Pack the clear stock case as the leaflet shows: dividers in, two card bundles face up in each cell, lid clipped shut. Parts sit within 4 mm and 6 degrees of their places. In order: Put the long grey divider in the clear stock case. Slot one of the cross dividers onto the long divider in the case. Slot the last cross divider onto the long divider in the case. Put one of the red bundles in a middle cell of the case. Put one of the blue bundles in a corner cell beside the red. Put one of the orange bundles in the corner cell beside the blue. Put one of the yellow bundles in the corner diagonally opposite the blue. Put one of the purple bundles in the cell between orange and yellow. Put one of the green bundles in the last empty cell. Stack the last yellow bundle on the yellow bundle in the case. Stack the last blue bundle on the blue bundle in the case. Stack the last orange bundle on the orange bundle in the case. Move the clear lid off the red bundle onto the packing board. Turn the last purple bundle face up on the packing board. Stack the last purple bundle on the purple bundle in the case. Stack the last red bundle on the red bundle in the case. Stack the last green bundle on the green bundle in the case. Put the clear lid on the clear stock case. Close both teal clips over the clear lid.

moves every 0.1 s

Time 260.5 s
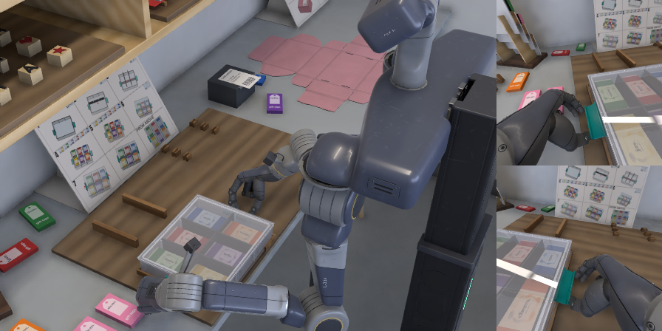C539 R497794569473587458423506563036t514522624i523572625m507573625r490541566l479539559e603774600 L456794498522587545594494466037t515479625i524428625m506427625r490459566l479461560e538780473

R498496495t500499500i500501500 L503495504
R500492497m500499500 L502492501
R501488498499500501500t503499501 L501490500t503500500
R502487499i501502500 L501489500t504500500
R500487497t504499501i502502500 L502488502i502500500
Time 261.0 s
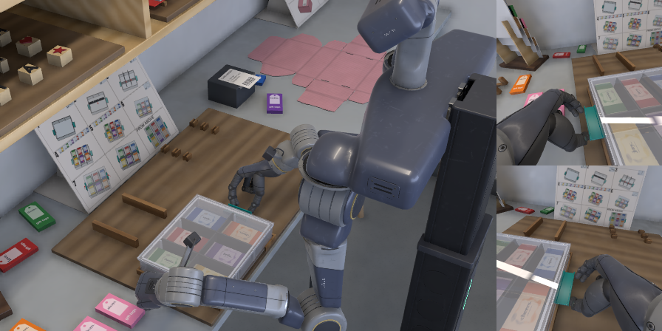C539 R497790570472587459423506564036t512522624i522572625m507573625r490541566l479539560e601775598 L456790497522587545594494466037t512479624i523427625m506427625r490459566l479461560e537780471

R499487494t505498500 L503488504t505500500
R498488492t507498500 L504488507t506501500
R497490490i502501500 L505490509t507501500
R495492488t509498501i502501501e491507478 L506492511t508501501i501500501
R494494487t510497501i500500501e491507477 L507494512t510501501i500500501
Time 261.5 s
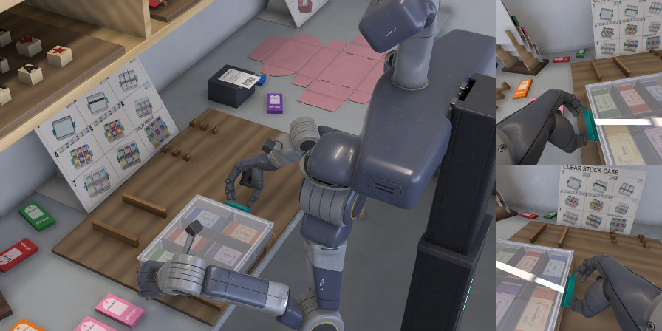C539 R496783567472586458423506563037t513522624i525574626m507573625r490541566l479539560e597777591 L457784499522587545594494466037t512479624i525427626m506427625r490459566l479461560e535779469

R494497487500500500500t510497501i499499500e491505483 L508497513i499500500
R494499489t507497501e492504489 L507499512t508502501
R497501493 L505501509
R500502497t496501500 Lt501502501
Rt494502500 L502503502500500500500t495500500
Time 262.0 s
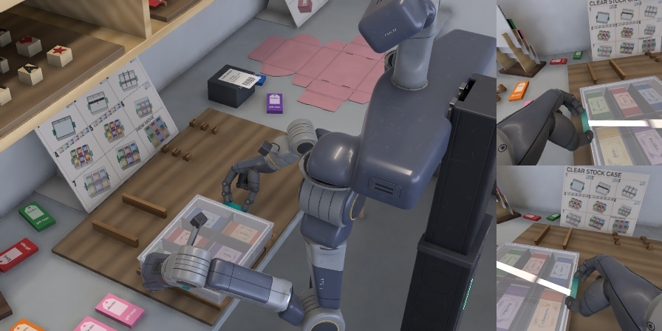C539 R494782563472586458423505563039t520519625i524573625m507573625r490541566l479539560e594779586 L459782503521587545594495466038t521480625i524428625m506427625r490459566l479461560e536779470

Lt494499500
Rt495502499
Rt494501499i499499500 Lt493499499
R501501501t493496499i499504500m500505500 L500502499t492504499i500494501m500496500
R504495507t493486500i499514500m500513500 L497496494t491514499i500483500m500487500
R508488513502500499500t493479499i499520499m500516500 L494488487498501501500t492520499i499477500m500484500
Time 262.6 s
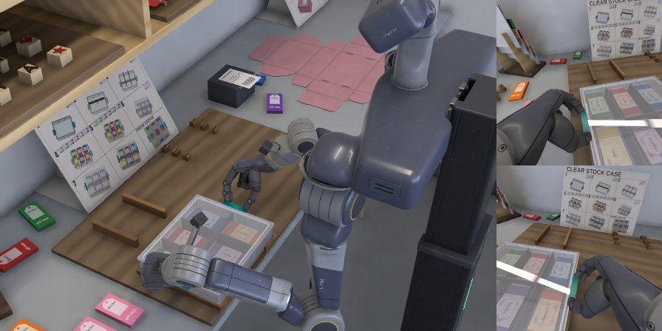C539 R495782564472586458423506563046t514516624i523578625m507578625r490541566l479539560e594779586 L459782502522587545594494465047t515484624i524422626m506422625r490459566l479461560e536779469

R512480514506498497500t498484500i500514500 L494480482495502503500t497517499i500486499m500488500
R516476514510496495500t502494500i501504500 L497476480490504506500t502506500i500497500e482491471
R516477512513494493500t504501500 L499477481487505508500t503499501i500503500
R515480509514494492500t503503500 L501480483487505508500t503497501i500503500
R515482508514494492500 L502481484487506508500
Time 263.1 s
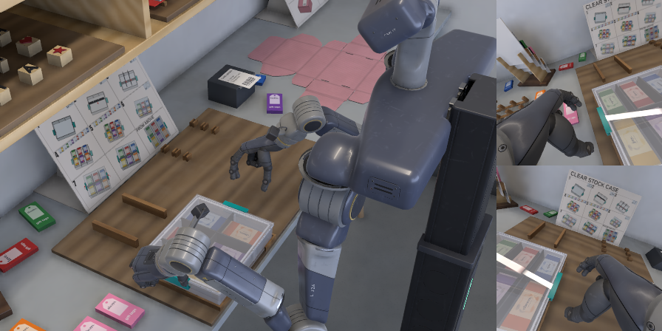C539 R502771572484595474419502558071t515504624i524590625m507589625r490541566l479539560e582773603 L456771491514595527591498460072t514497624i523410625m506411625r490459566l479461560e527775456

R515482508514495492500 L502482484486506508500
R514482507514495493500e467475526 L502483484486505508500
R513483506513494493500e466461539 L501484485488505508500
R510487505510495494500e471450545 L501487488490504506500
R508492505507498496500e479450539 L502491493493503504500
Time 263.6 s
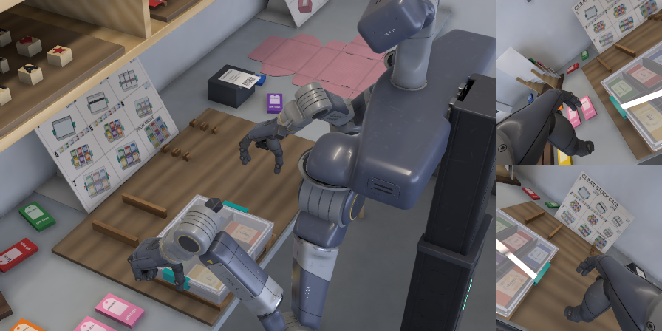C539 R509762576498600497414500550070t515504624i524590625m507589625r490541566l479539560e565755621 L456762482502600503587500451071t515496624i523411625m506411625r490459566l479461560e522770448

R506496504e490468523 L502495497
R503499501501500499500
hold
hold
hold
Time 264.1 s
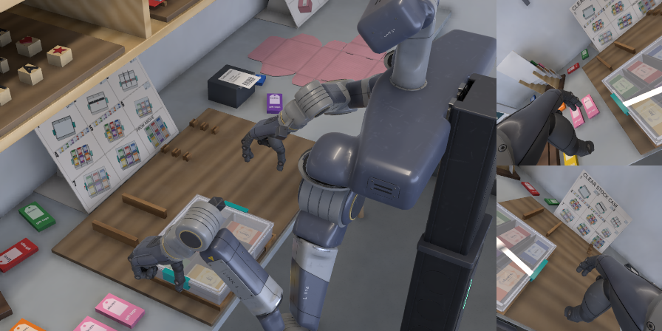C539 R511761577500600500413500550070t515504624i524590625m507589625r490541566l479539560e562747627 L456761481500600500587500450071t515496624i523411625m506411625r490459566l479461560e521770447

hold
hold
hold
hold
hold
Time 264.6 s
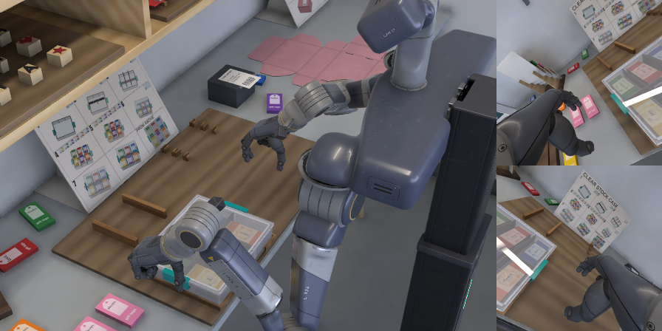C539 R511761577500600500413500550070t515504624i524590625m507589625r490541566l479539560e562747627 L456761481500600500587500450071t515496624i523411625m506411625r490459566l479461560e521770447

hold
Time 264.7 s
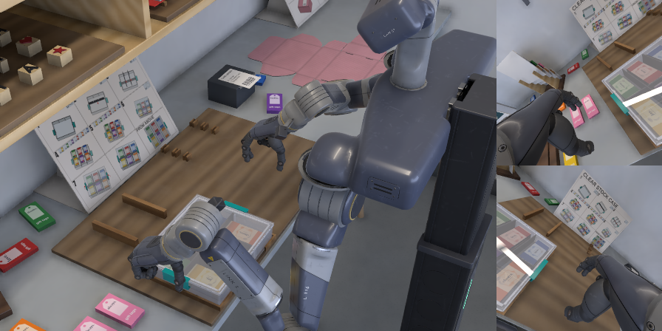C539 R511761577500600500413500550070t515504624i524590625m507589625r490541566l479539560e562747627 L456761481500600500587500450071t515496624i523411625m506411625r490459566l479461560e521770447

hold
hold
R502499500
hold
hold
hold
hold
hold
hold
hold
R501500500
done
